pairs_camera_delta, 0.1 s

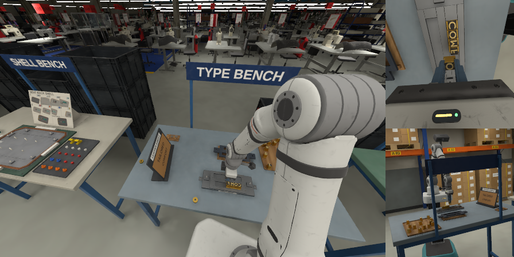R 186 259 698, 1 74 67, -18 66 -72, 19. Base. Head 23 42. Camera 753, 0 -74 -67

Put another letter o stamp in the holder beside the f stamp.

position x=-12 y=+27 z=+11 rotation rx=-0.5 ry=-1.3 rz=-0.5 grip=-19 | base forward=+0 left=+0 turn_left=+0.0
